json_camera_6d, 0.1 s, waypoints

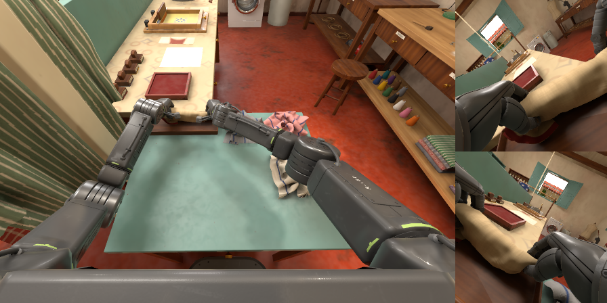R -80 -157 759, -29 27 92, -7 -96 26, 1, tips 13 33 104, 20 47 105, 5 48 105, -8 35 51, -18 34 46. L -239 -158 760, 2 34 94, 7 94 -34, 7, tips 13 -27 104, 20 -49 105, 5 -44 105, -8 -37 47, -18 -36 43. Base. Head 0 54. Camera 1368, 0 -58 -82
{"right": {"position": [-0.080, -0.157, 0.759], "rotation": [-0.953, -0.010, -0.302, -0.073, -0.962, 0.261], "gripper": 0.001, "thumb": [0.013, 0.033, 0.104], "index": [0.020, 0.047, 0.105], "middle": [0.005, 0.048, 0.105], "ring": [-0.008, 0.035, 0.051], "little": [-0.018, 0.034, 0.046]}, "left": {"position": [-0.239, -0.158, 0.760], "rotation": [0.998, -0.067, 0.008, 0.066, 0.938, -0.341], "gripper": 0.007, "thumb": [0.013, -0.027, 0.104], "index": [0.020, -0.049, 0.105], "middle": [0.005, -0.044, 0.105], "ring": [-0.008, -0.037, 0.047], "little": [-0.018, -0.036, 0.043]}, "base": [0.000, 0.000, 0.000], "head": [0.000, 0.950]}

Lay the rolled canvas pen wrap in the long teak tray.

{"right": {"position": [-0.079, -0.144, 0.758], "rotation": [-0.953, -0.015, -0.301, -0.073, -0.957, 0.279], "gripper": 0.000, "thumb": [0.013, 0.036, 0.103], "index": [0.019, 0.044, 0.104], "middle": [0.005, 0.045, 0.104], "ring": [-0.008, 0.035, 0.051], "little": [-0.017, 0.034, 0.045]}, "left": {"position": [-0.239, -0.146, 0.758], "rotation": [0.998, -0.068, 0.008, 0.067, 0.935, -0.349], "gripper": 0.000, "thumb": [0.013, -0.034, 0.103], "index": [0.019, -0.048, 0.104], "middle": [0.005, -0.041, 0.103], "ring": [-0.009, -0.036, 0.047], "little": [-0.018, -0.035, 0.044]}, "base": [-0.001, 0.001, 0.000], "head": [0.002, 0.950]}
